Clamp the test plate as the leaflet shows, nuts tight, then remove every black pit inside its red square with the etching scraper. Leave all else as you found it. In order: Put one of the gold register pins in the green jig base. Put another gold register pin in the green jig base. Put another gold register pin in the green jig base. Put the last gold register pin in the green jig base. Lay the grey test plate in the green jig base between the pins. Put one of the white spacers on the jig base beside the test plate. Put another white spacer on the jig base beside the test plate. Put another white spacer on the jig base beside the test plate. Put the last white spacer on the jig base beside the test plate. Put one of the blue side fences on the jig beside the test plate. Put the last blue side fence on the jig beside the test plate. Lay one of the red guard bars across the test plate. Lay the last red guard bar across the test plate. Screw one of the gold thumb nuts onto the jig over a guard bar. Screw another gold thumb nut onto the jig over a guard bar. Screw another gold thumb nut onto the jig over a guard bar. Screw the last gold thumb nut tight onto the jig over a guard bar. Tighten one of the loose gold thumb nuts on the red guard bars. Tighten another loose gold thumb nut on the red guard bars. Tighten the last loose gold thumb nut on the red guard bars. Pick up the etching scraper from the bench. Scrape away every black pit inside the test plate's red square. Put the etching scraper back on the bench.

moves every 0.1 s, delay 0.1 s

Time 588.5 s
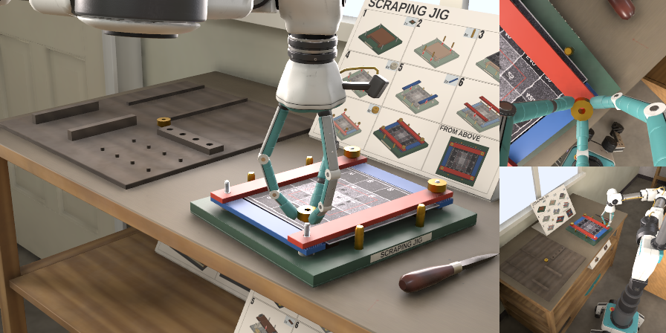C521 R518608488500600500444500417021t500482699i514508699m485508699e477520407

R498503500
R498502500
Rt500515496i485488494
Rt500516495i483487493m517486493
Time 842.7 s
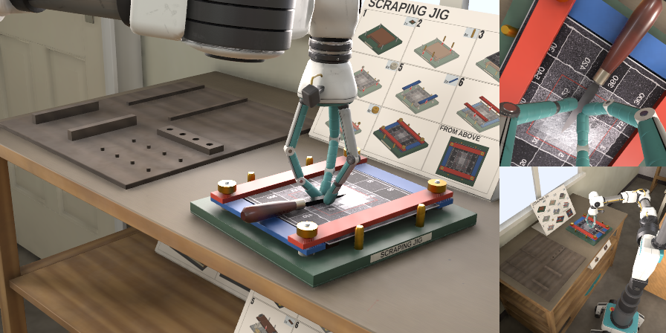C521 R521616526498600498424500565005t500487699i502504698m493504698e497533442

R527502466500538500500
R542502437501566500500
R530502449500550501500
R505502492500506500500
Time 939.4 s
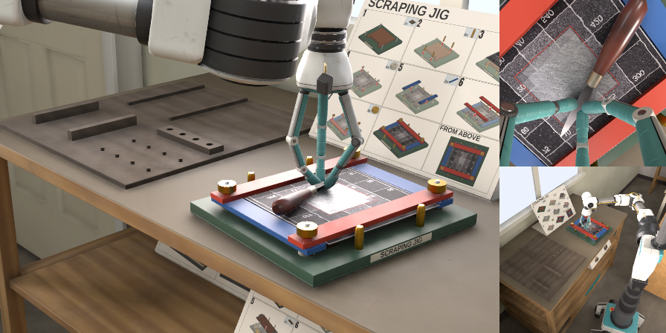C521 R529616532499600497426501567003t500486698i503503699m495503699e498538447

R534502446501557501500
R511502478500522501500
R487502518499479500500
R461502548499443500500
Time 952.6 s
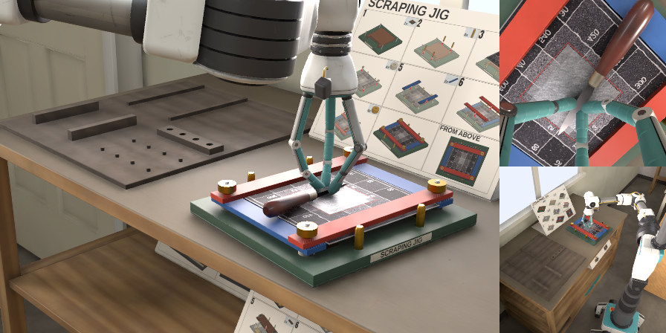C521 R524616532499600497418501557004t500485699i503502699m495502699e497539446

R536502455500555501500
R540503442500564501500
R518502472500529500500
R491502514500483500500e503504510
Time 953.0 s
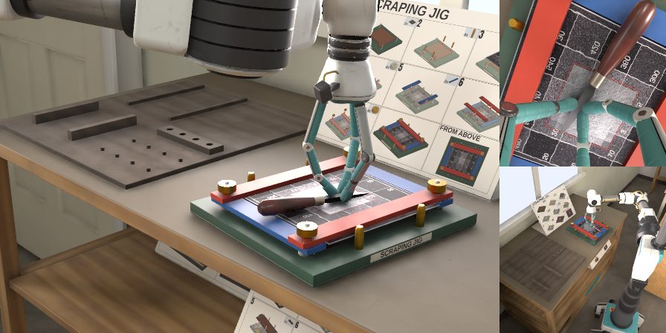C521 R534616519497600499460500591004t500486698i503504699m494503699e495534438

R463502546500445500500
R451502553499435500500
R473502527499467500500
R505502495500509500500
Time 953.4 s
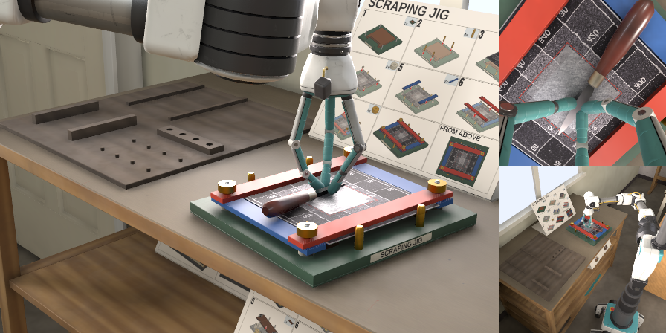C521 R524616532499600497417501556004t500485699i503502699m495502699e498539447

R532502465501545500500
R540502450501557500500
R529502457501545500500
R516502474500526500500
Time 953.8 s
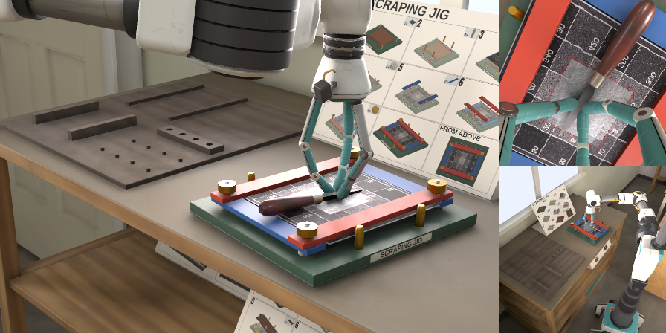C521 R534616521498600499454500589004t500486698i503504699m495503699e496535439

R505502489500511500500
hold
hold
R499502498
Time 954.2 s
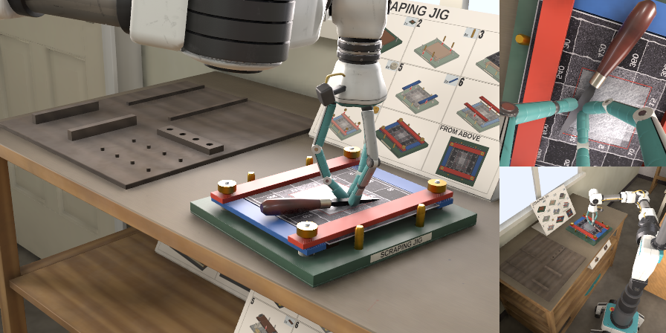C521 R535616519498600499463500593004t500486698i503504699m495503699e495534438

R492502509500489500500
R481502528499470500500
R465502544499451500500
R452502550499440500500e508517532
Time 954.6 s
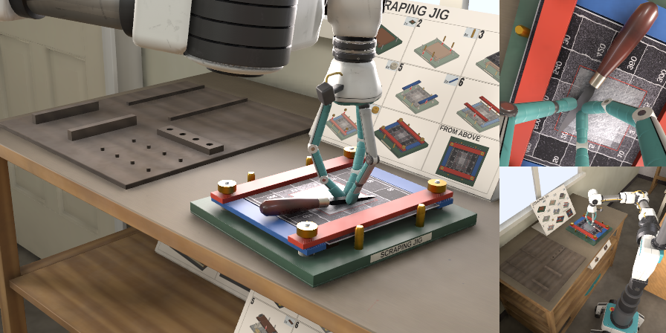C521 R532616525498600498441501581004t500485699i503503699m494502699e496537442

R465502532500459500500
R498502500500500501500
R528502467501541501500
R543503442501567501500
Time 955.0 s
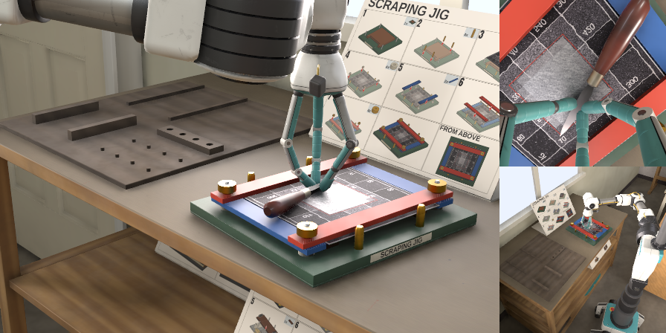C521 R527616530498600497428501569004t500486698i503503699m495503699e497538445

R530503453501550500500
R504502493500506500500
R475502533500462500500
R453502555499435500500
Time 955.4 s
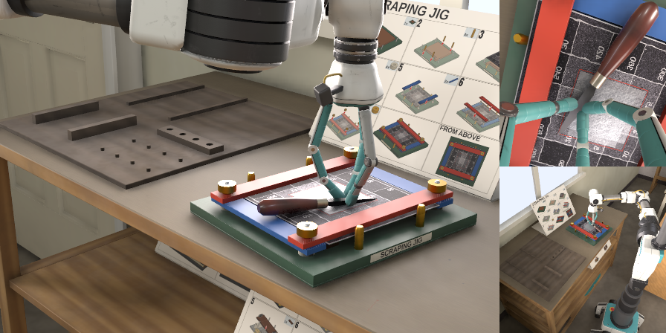C521 R532616523498600499448500585004t500485699i503503699m494502699e496535440

R461502541
R493502507500494500500
R526502470500538500500
R542503443501566500500
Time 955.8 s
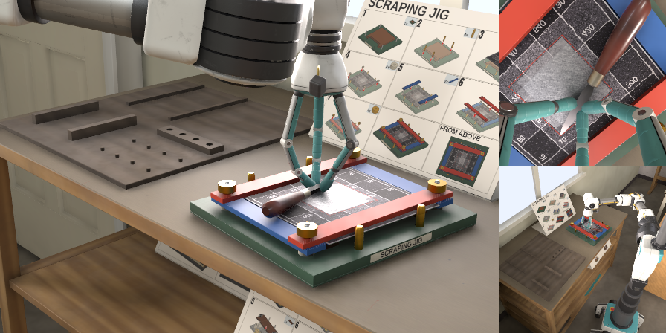C521 R527616530499600497428501570004t500486698i503503699m495503699e497538444

R531503453501550500500
R505502492500506500500
R476502533500462500500e507512524
R453502555499434500500
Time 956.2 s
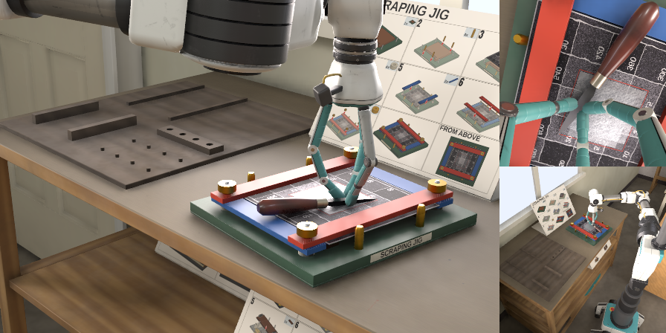C521 R532616523498600499448500585004t500485699i503503699m494502699e496536440

R460502541499450500500
R492502506500494500500
R526502469500538501500
R542503443501566501500
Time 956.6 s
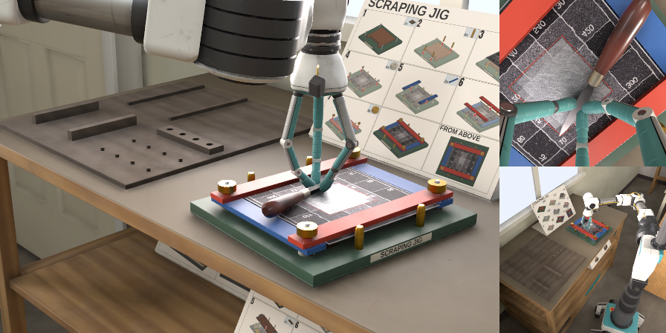C521 R527616530499600498428501570004t500486698i503503699m495503699e497538444

R532503452
R508502488500512500500
R483502526500471500500
R464502548499446500500
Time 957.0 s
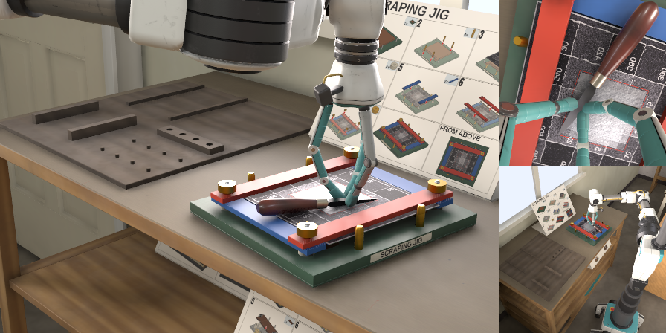C521 R533616521498600499452500588004t500485699i503503699m494502699e496535440

R460502546500447500500
R469502530500464500500
hold
R493502504500494500500
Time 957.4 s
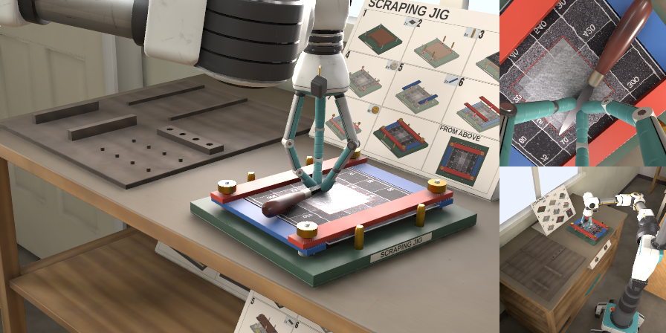C521 R524616533499600497418501557004t500485699i503502699m495502699e497540447

hold
hold
R499502499500502501500
R501502497500506501500
R504501495500510501500
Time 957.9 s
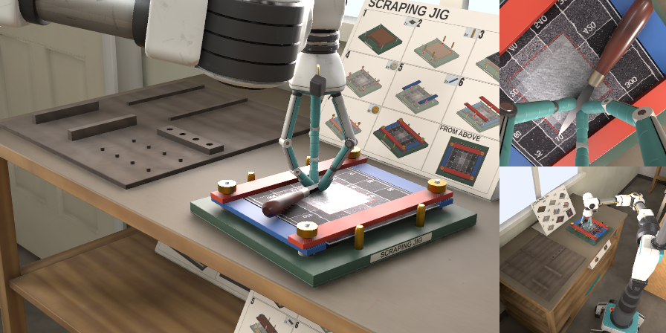C521 R523616533499600497418501557004t500485699i503502699m495502699e497540447

R507501492500514500500
R510501489500517500500
R511500487500519500500
R510500488500518500500
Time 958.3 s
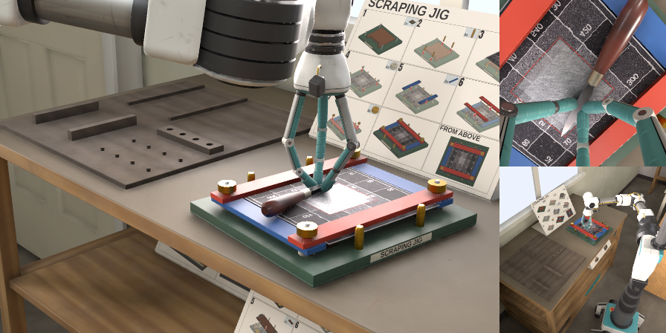C521 R526616531498600497427500568004t500486698i503503699m495503699e497539445

R508500490500515500500
R505500494500510500500
hold
hold
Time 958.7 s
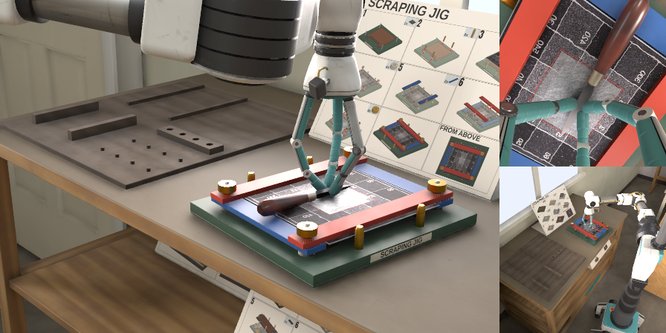C521 R528616528498600498438500579004t500486698i504503699m495503699e497538444

hold
hold
Rt500503499i495496497m504497498
R499499498t500490501i510505500m490506500
Rt500476501i527515500m474515501
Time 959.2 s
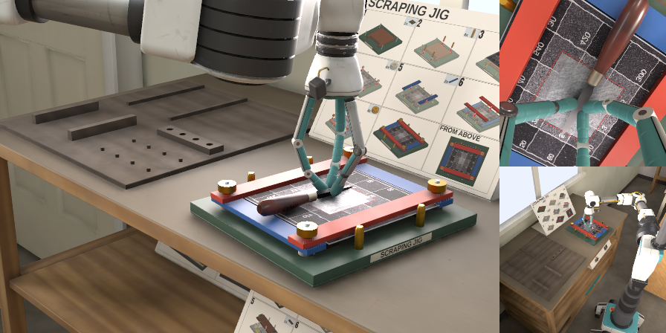C521 R529616528498600498439500579007t500484699i505504699m493504699e497538444

R499497498t500473501i532517501m469517501
R496488497
R491480494501500499500m487508500
R482478485501499499500i503502500m496502500
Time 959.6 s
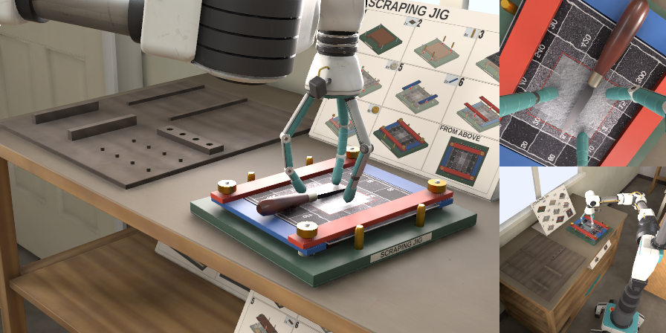C521 R528614527498600498439500579072t500457700i536521700m463521700e497537442

R473483476501499498500m500501500
R466489470501499498500m501499500
R464493469501499499500
R468495473501499499500
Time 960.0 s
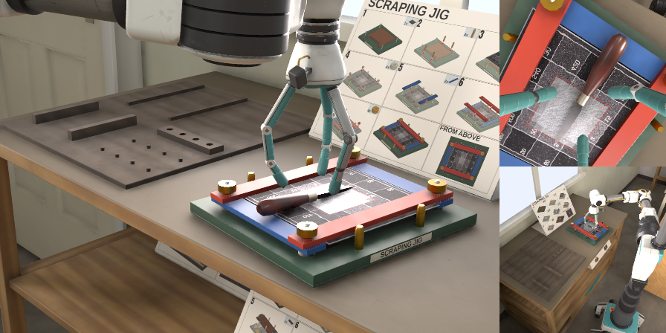C521 R519609519500600499438501579073t500457700i537521700m462522700e493529431

R474497478501499500500
R483498486
hold
hold
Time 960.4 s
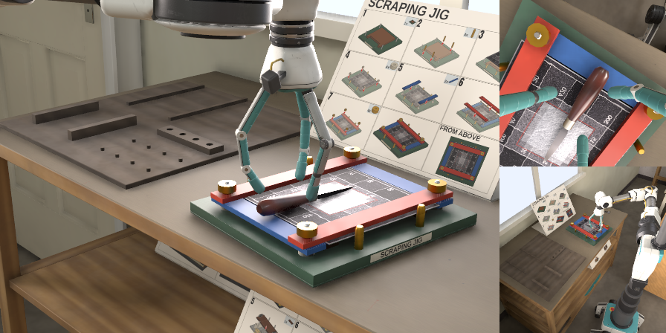C521 R513609513501600500438500578073t500457700i537521700m462522700e490523425

hold
hold
R500506500
R502513501500501500500
R502517501
